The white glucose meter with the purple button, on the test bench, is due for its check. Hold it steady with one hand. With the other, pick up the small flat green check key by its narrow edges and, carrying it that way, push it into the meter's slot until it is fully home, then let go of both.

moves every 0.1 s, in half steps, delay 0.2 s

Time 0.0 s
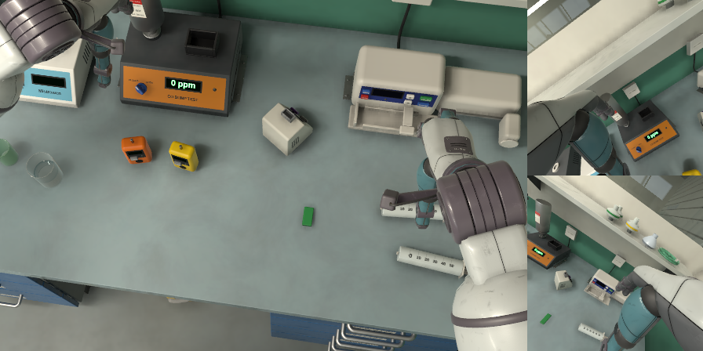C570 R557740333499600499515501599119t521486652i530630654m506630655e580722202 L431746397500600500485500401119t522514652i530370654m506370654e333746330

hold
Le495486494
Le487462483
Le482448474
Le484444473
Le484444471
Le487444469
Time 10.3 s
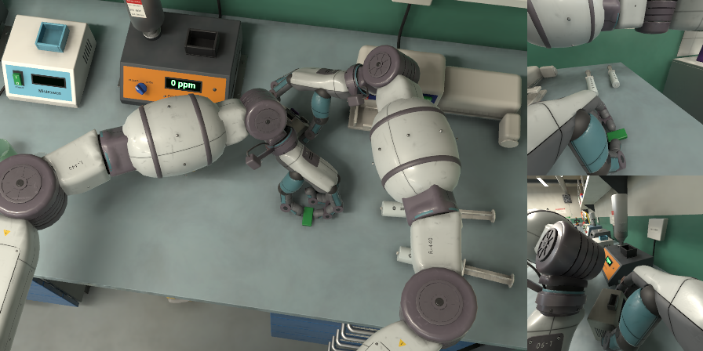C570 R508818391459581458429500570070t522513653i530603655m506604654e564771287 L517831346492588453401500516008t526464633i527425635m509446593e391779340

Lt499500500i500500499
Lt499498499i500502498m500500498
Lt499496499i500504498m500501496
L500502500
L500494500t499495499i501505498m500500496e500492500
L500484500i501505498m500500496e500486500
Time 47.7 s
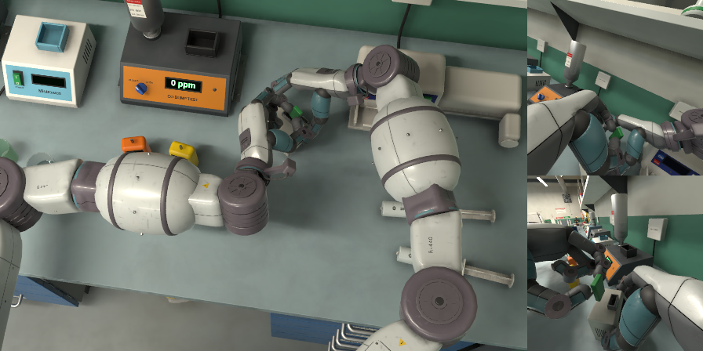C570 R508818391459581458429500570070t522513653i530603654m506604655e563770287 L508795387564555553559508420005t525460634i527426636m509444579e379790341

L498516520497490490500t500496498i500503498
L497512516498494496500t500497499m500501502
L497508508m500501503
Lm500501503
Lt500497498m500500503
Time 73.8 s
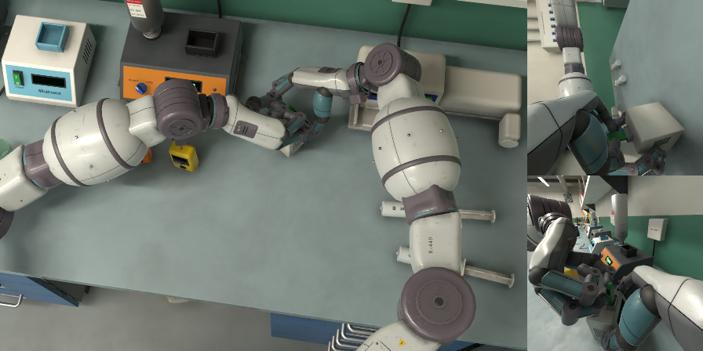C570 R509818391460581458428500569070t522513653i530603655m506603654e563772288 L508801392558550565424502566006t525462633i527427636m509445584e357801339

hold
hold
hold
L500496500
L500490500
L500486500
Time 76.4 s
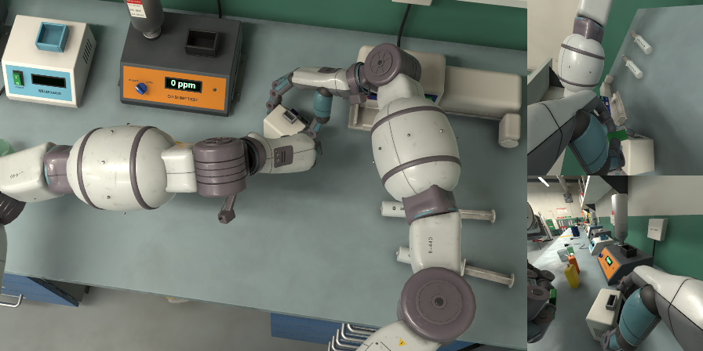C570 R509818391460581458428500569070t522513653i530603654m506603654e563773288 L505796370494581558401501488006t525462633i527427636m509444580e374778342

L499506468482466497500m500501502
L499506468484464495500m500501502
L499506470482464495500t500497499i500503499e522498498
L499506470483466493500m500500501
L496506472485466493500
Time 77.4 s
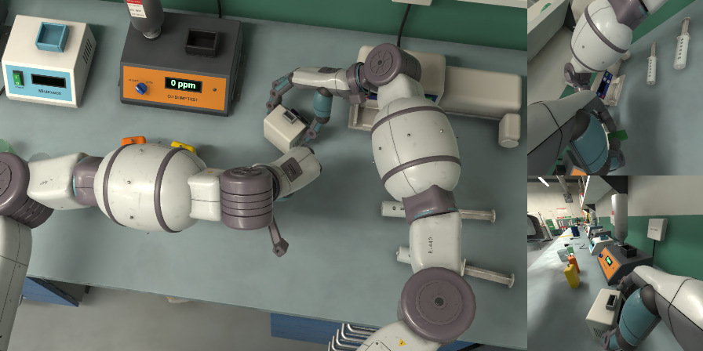C570 R509818391460581458428500569070t522513653i530603654m506603654e563773288 L504800353481596521426500433005t525462633i527427636m509445583e386781341

L496512472489466487500e494450499
L497512470489466485500t500496499i501504498e494460499
L497514470489464485500t500497499m500500499e498464498
R500500500 L496516472489464485500t500496499e496480500
L496516472491466483500t500497499e500480498
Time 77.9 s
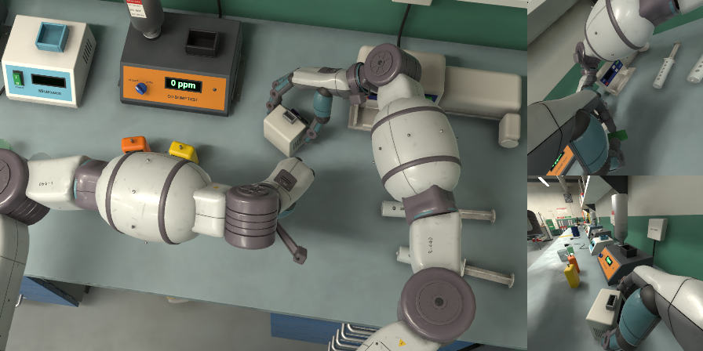C570 R509818391460581458428500569070t522513653i530603654m506603654e563773288 L503804343491599505453500412005t525462633i527427636m509445583e385772341

L496520472493466483500t500496499e500480498
L496516474493466483500t500497499e496470498
L496520472493466483500e502472496
L496520474496464482500t501497499i500503498m500500501e502486498
L498522474498464482500e506478497
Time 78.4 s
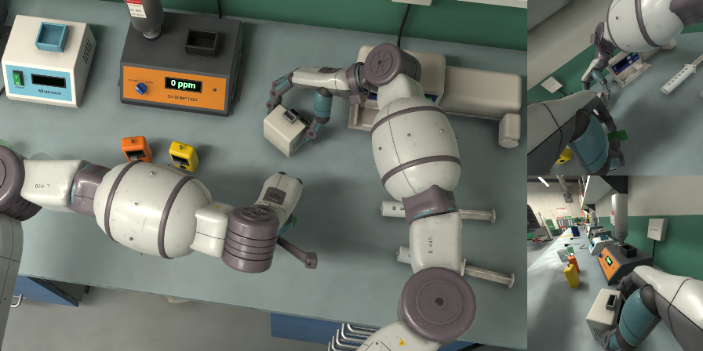C570 R509818391460581458428500569070t522513653i530603654m506603654e563773287 L503809336506600499482500402005t525462633i527427636m509445582e384766340

L498526476500464482500e510484497
Rt499514499m501495500 L498524476499466484500t501496498i501504498e516484495
L498526476501466484500i501505498m500499498e516480495
L498528478502466482500i501504498e521482494
L498528480503464482500t500496499i501505498m500500498e527482492
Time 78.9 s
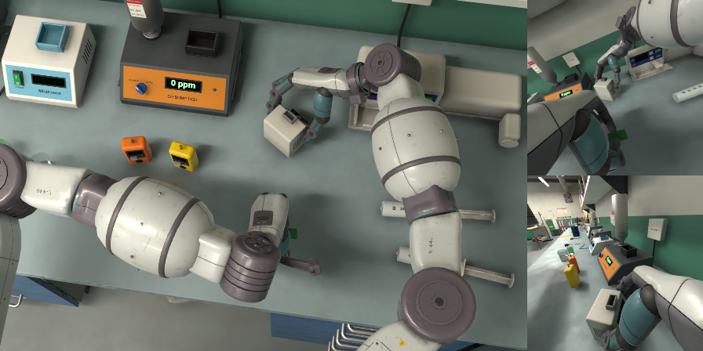C570 R509818391460581458428500569070t522513653i530603654m506604654e563773287 L503814330521598502510499401005t526462633i527427636m509445583e387762339

L498530482503464482500i501504498m500500498e527480492
L499530484505464484500i501505498e531494495
L499530486507466485500t500495498e537514495
L499532488507466485500e536528497
L501532492509470487500m500500499
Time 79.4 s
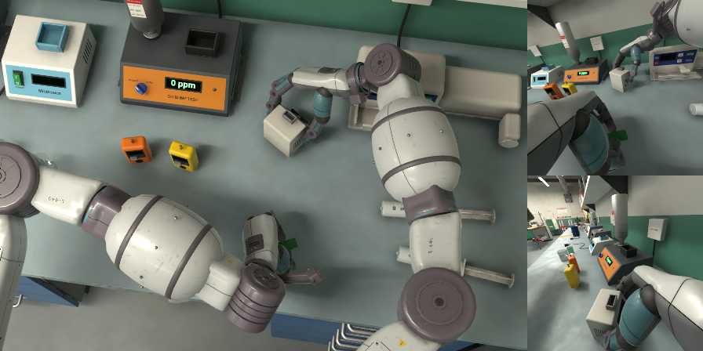C570 R509818391460581458428501569070t521513653i530603655m506604655e563772287 L503821326534593514540499408006t525462633i527427636m509445580e394761338

L501526494507474489500
L502522496507480493500t501497499i500503498m500500501e526536498
L500520498504484494500m500500503e522540498
Rt501515499 L500520500e510532501
L500518500t500497499m500501503
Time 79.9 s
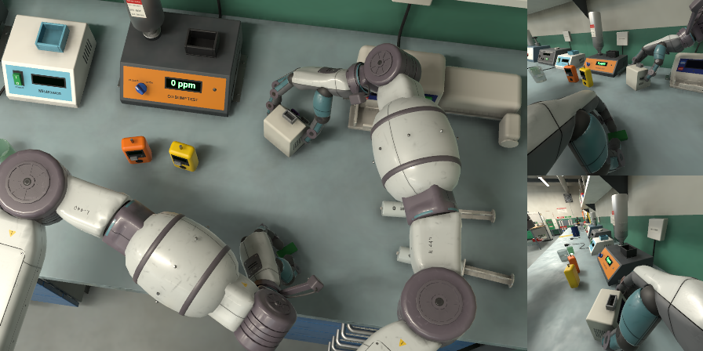C570 R509818391460581458428501569070t521513653i530603655m506604655e563773287 L504828325538588529561500421006t525462633i527427636m509445581e401769338

L500514500
L500510500
L500506500
L500506500
Li501504499
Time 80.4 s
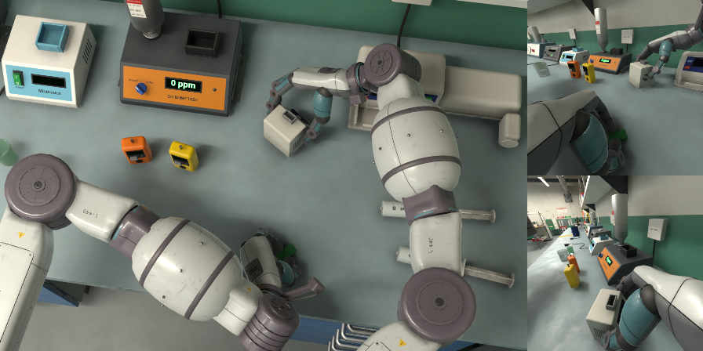C570 R509818391460581458428501569070t521513653i530603655m506604655e563773287 L504831325538587530562500421005t525462633i527427635m509446583e401772338

Lt500496499m500499499
Lt500495499i501505498m500499498
Lm500499497
Lt500496499
Lt500499500i500502500m500500501
Lt500501500i500499500
hold
Lt500501500i500498500
Lt500502500
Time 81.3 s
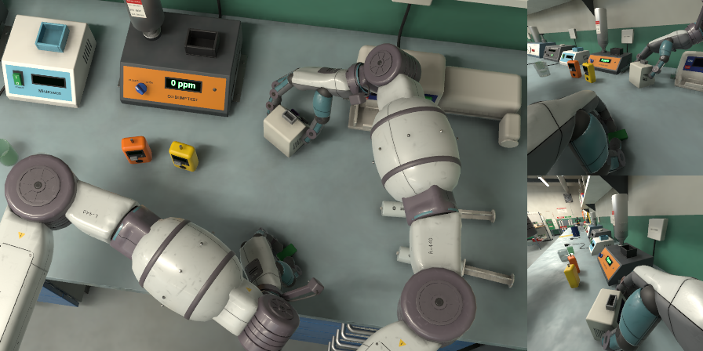C570 R509818391460581458428501569070t521513653i530603655m506604655e563773287 L504831325538587530562500421007t526463633i527426635m509445582e401772338

Lt500504500i500496500
Lt499508501i498490500m500501503
Lt498510501i497486500m500501506
Lt498509501i498487500m500500507
Lt497507501i498491501m500500506
Lt498502501i499497501m500500505
Rt502515499i499491500m500494499 L502500500t499497500i500502501
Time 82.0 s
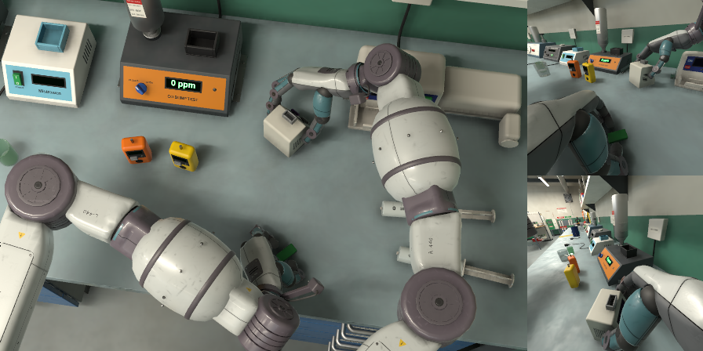C570 R509818391460581458428501569070t521513653i530603655m506604655e563773287 L503831325538587530562500421024t525473633i525413634m509445589e401772338

L500494500i500503501
L500488500500502500500t500495500
L500482500500512500500t500499500i500501500
L500482502500524500500t500497499i500503498m500500497e467474505
L498486504500532500500t500499500i500501500m499500500e453474508
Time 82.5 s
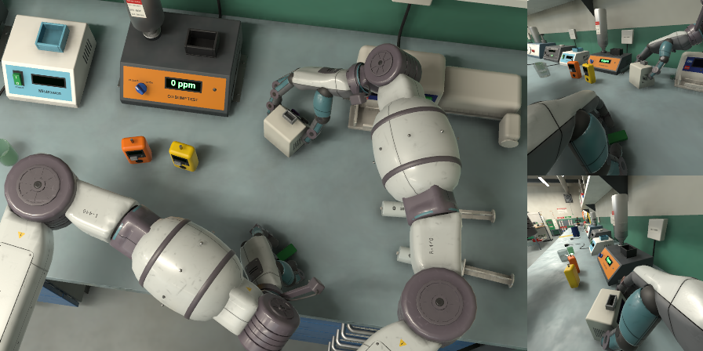C570 R509818391459581458428500569070t522513653i530603655m506603654e563773287 L504829325539587529559500420020t524470633i525414635m509446593e400771338

L498492504500538500500t500501500i500501500e441480511
L498498502500540500500t500499500i500503500m500500499e439490511
L500496502500542498500t500499500i500499500m500500501
L500496502498542498500t500499500e431490508
L500496504498540498500
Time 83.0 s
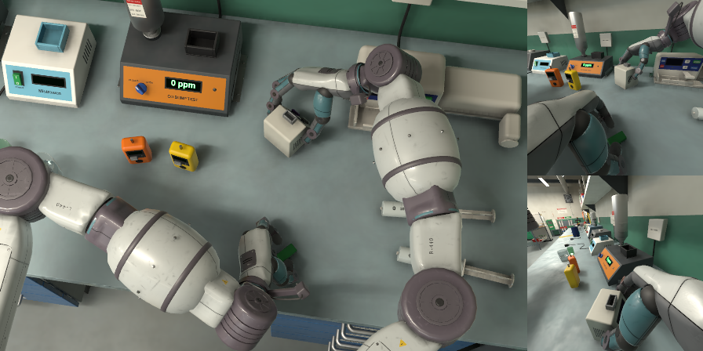C570 R509818391459581458428500569070t522513653i530603655m506603654e563773287 L504827325545588517534500406017t524469633i526417635m508446591e387767340

L500494504500540498500
L500496502500540500500
L500496502498542500500e436504503
L502496502498542498500
L500496504498540498500e442504499
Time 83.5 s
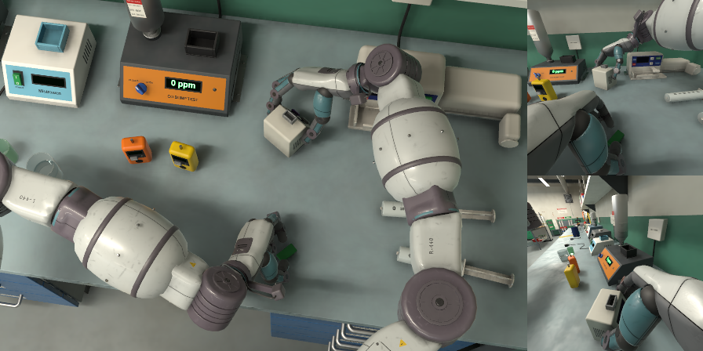C570 R509818391459581458428500569070t522513653i530603655m506603654e563773287 L504826325548588498496500400018t524468633i525414635m508446593e371766341

Rt500515499m500495499 L502496504498540498500
L502496504498540498500e452496496
L502496504498542498500
L502496504500542498500
L504498504500540498500
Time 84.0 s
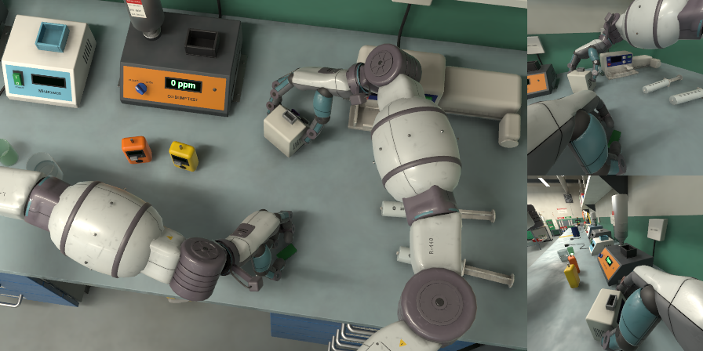C570 R509818391459581458428500569070t522513653i529603655m506603654e563773287 L505825325544588481461500408018t524468633i525414635m508446593e359765340

L504498504498540498500e476492496
L504496504498540500500
L504496504498540500500
L504496504498540500500
L503498506498540498500
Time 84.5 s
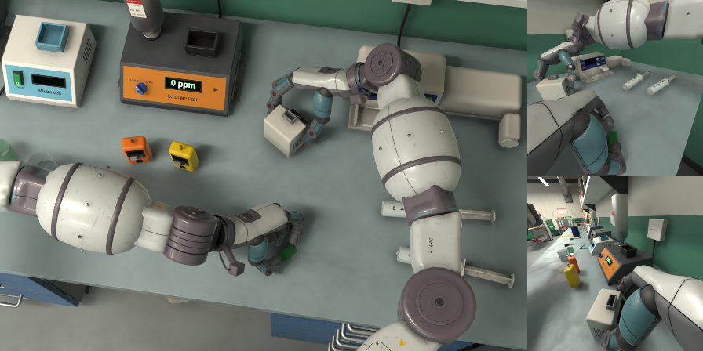C570 R509818391459581458428500569070t522513653i529603655m506604654e563773287 L505825325534588467431500428018t524468633i525414635m508446593e354763339

L505496506498540498500
L506498504500540498500
L506500502500540500500
L506500502500540500500e519556508
L506500502500540500500
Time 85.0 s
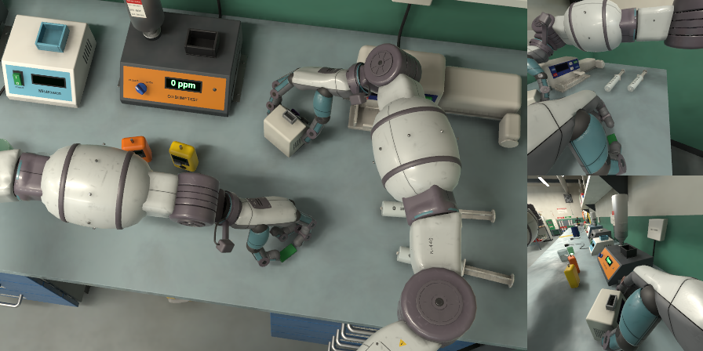C570 R509818391459581458428500569070t522513653i529603655m506604654e563773287 L506824325521588457410500456018t524468633i525414635m508446593e356769340

L506500502500542500500
L506500502498542500500e540550503
L506502502498540500500
L506502502500540500500
L506504501500540500500
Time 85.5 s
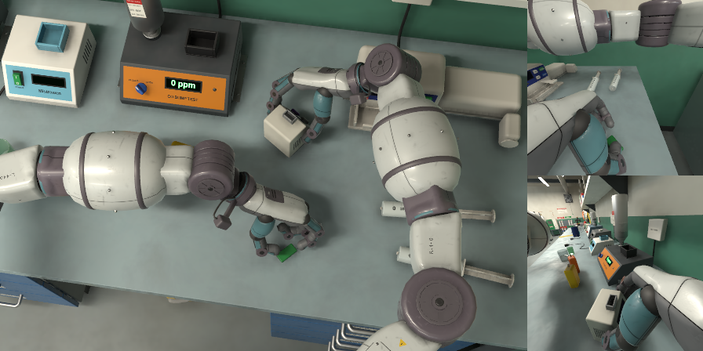C570 R509818391459581458428500569070t522513653i529603655m506604654e563772287 L506824326505587451400500490018t524468633i525414635m508446593e365782342

L506502501500540500500
L504502500500540500500e558512499
L504504500500540500500
L504502500500540502500
L504504498500540502500
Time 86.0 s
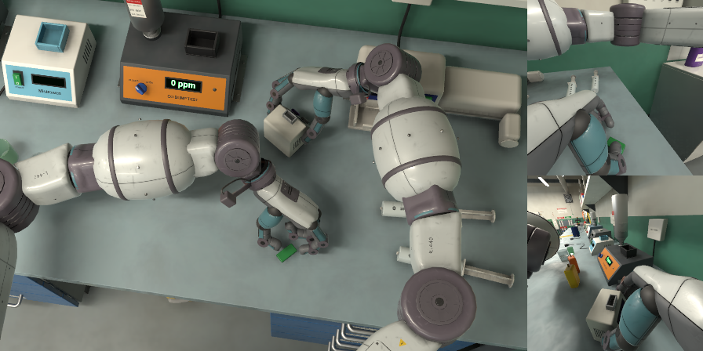C570 R509818391459581458428500569070t522513653i529603655m506603654e563773287 L506825326490587452403500522018t524468633i525414635m508446593e378788342

L504502498502542500500
L504504498502542500500e567498488
L504504498500540502500
L502504498500540502500
L502504498500536502500e557480487
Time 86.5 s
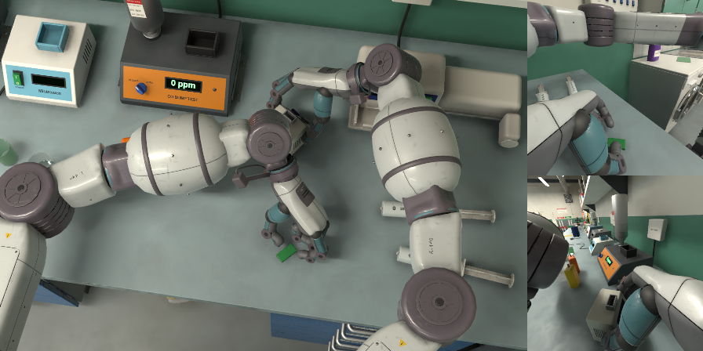C570 R509818391459581458428500569070t522513653i529603655m506604654e563772287 L507825326472587460419500558018t524468633i525414635m508446593e395790339

L502502498502532500500e549462490
L500502500502526502500
L500502500502520502500
L500502500500510500500
L500500500500504500500
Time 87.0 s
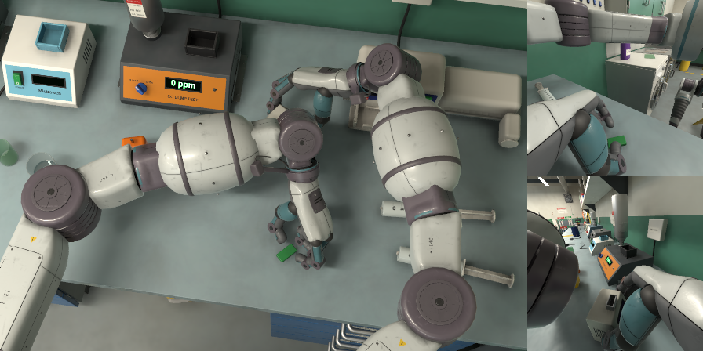C570 R509818391459581458428500569070t522513653i529603655m506604654e563773287 L506826326462587469437500577018t524468633i525414635m508446593e407785336

hold
hold
L502512500
L502524500500502500500e506506499
L502528500
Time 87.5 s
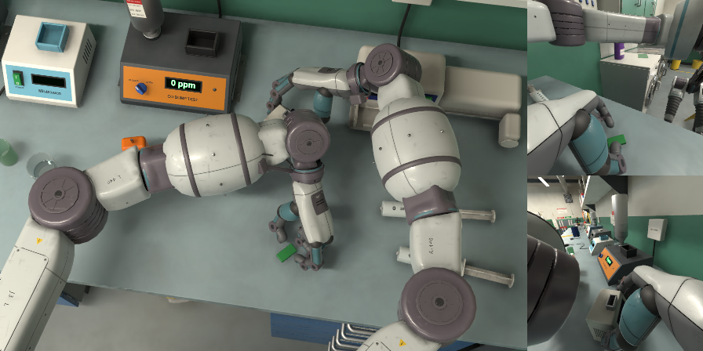C570 R509818391459581458428500569070t522513653i529603655m506604654e563773287 L507827326462587470438500578018t524468633i525414635m508446593e408786336

L500522500
L500514500
L500510500
hold
Lt499501501i500500501
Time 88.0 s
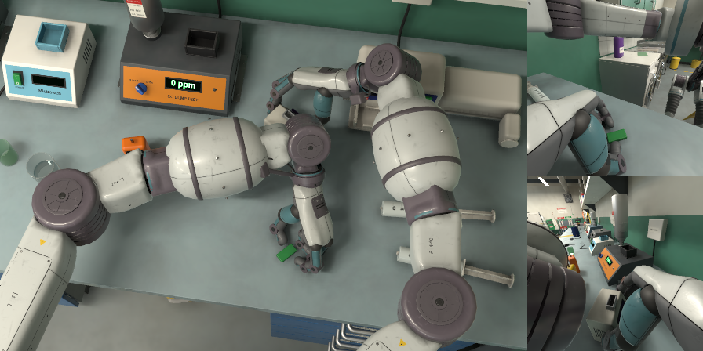C570 R509818391459581458428500569070t522513653i529603655m506604654e563773287 L507831326461587470439500579018t525468633i526415635m508446593e408788336

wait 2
Lt499497501i500503501
Lt499495500i500505500
hold
Li500505500
Rt499515499i501491500 Li501505500
hold
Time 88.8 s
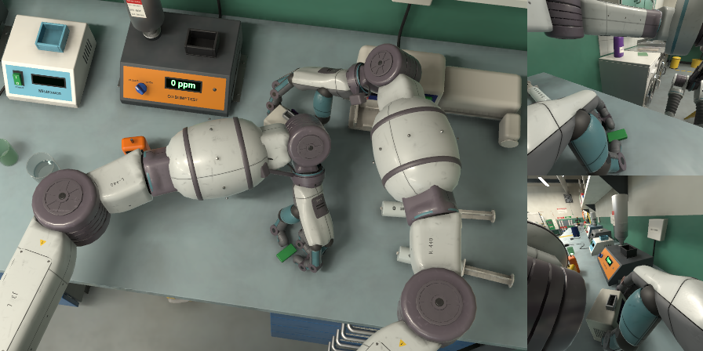C570 R509818391459581458428500569070t522513653i529603655m506604654e563773287 L507831326461587470439500579012t525465633i526420635m508446593e408788336

Lt499498500i501505500
Lt499497501i500505501
Lt499497501
Lt499500500i500500499
Lt499498499i500502498m500500498
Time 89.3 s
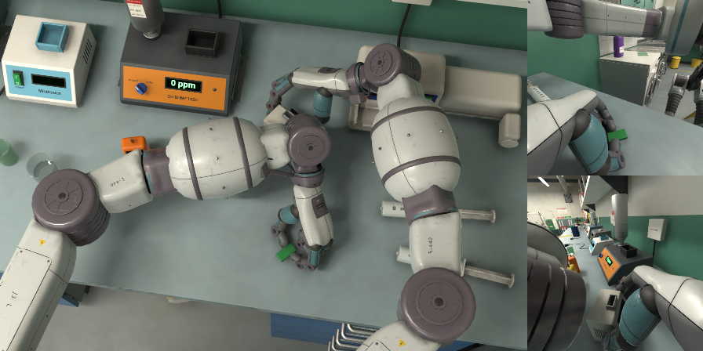C570 R509818391460581458428501569070t521513653i530603655m506604654e563773287 L507831326461587470439500579006t525463633i527427636m508446593e408788336

Rt501514499 Lt500496498i501504497m501501496
L500502500
L500496500t500495499i501505498m500500496
L500488500m500500496
L500480500t499497499i500504499m500500496
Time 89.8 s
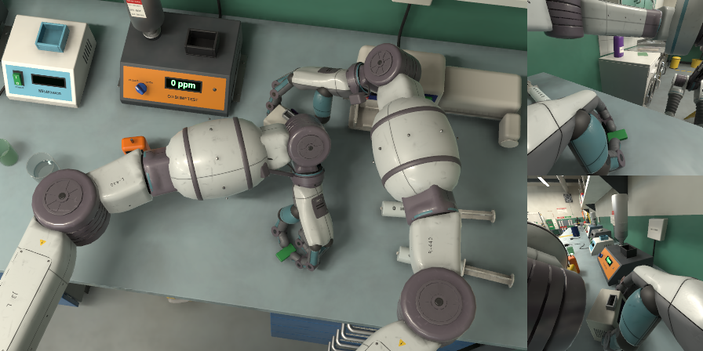C570 R509818391460581457428501569070t521513653i530603655m506604654e563773287 L507832326461587470439500579005t525462632i527427635m509446589e408788336

L500480498t499498500i500503499m500500496
Lt500498500
L500498500m500499498
hold
hold
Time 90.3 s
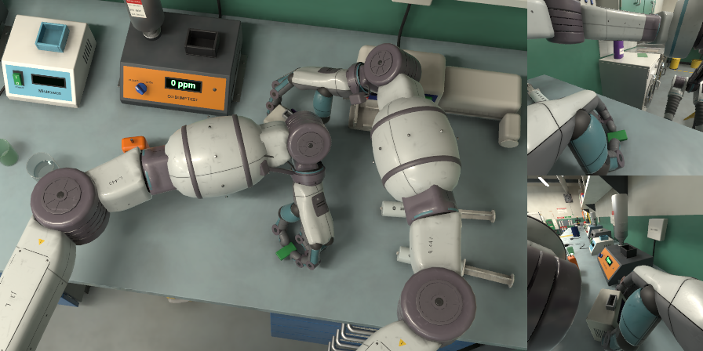C570 R509818391460581458428500569070t521513653i530603655m506604654e563773287 L507828326462587470439500579006t524462633i527427635m509446583e408786336

L500480500507500493500e484480505
L498458502515498483500e465462513
Rt502514499i499490499 L495438510522498476500m500500501e449452516
L493436517524498472500e445456515
L496434528525498470500e443458513
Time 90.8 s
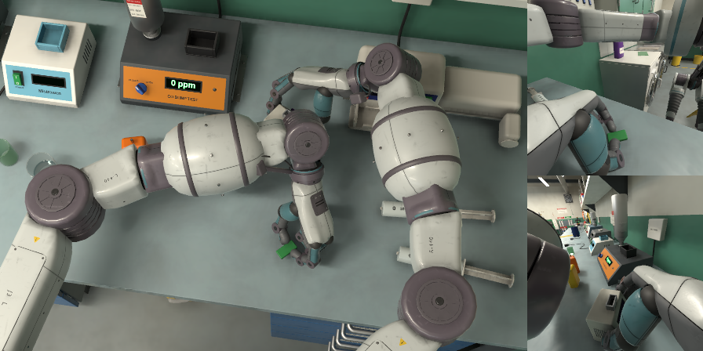C570 R509818391459581458428500569070t521513653i530603655m506604654e563773287 L507822327470593478438498579006t524462633i527427635m509445583e402780338

L497440532525496470500e445464511
L497446538525496470500e447470510
Re502506498 L496448544525498470500e447474508
L496454550524498472500e447478506
L498460550524498472500
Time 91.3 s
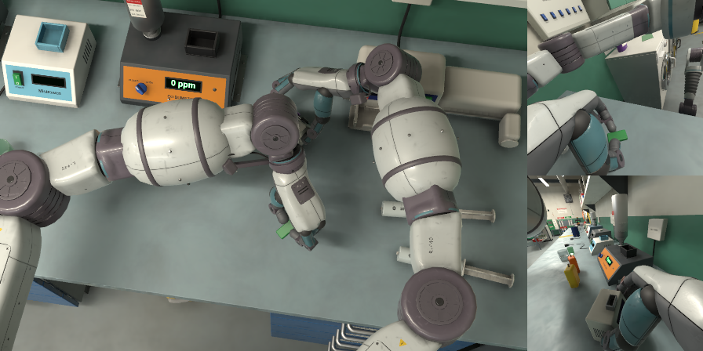C570 R509818391459581458428500569070t522512653i530602655m506603654e563773287 L507807337495600500436497577006t524462633i527427635m509445584e388771340

L498462552525498470500
L497470554525496470500
L497470558527496470500t501497499e446498503
L499474560527498470500
L497478560527498470500
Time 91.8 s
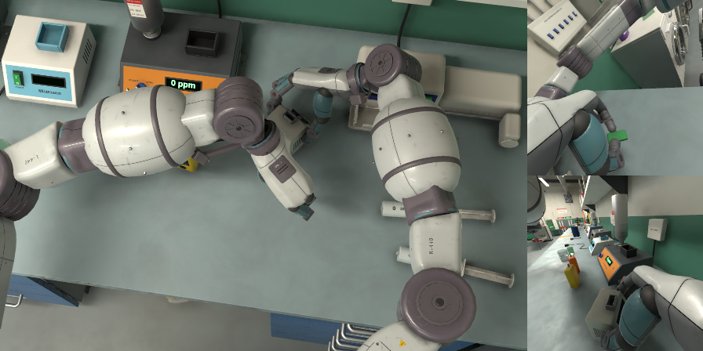C570 R509818391459581458428500569070t522512653i530602655m506603654e563773287 L507797351520595523433496574006t524462633i527427635m509445584e376769341

L499484560525498470500m500500499
L499488564525496470500t501496498m500500498
L499492564525496470500t501495498i501504498m500499497e456528500
L499496564527498470500i501505498m500499497
Rt500515499i500491500 L499500564527498470500t500495498
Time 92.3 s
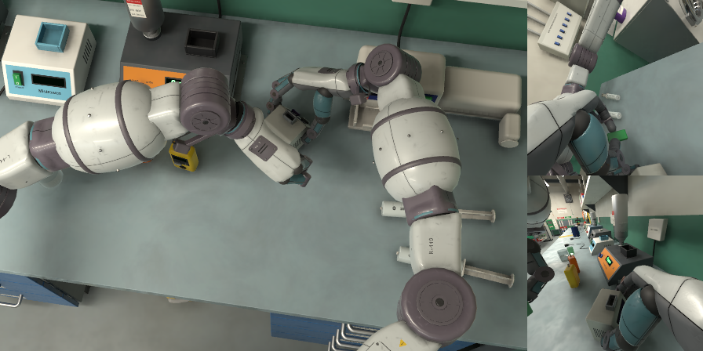C570 R509818391459581458428500569070t522512653i530602655m506603654e563773287 L508792368542580543430498572006t525462633i527427635m509445582e365775342

L501508564527498470500m500500498
L501514564526496472500t500494498i501506498e470552497
L501520556524496474500e472554496
L500522546520498478500e478552494
L499520536511500485500
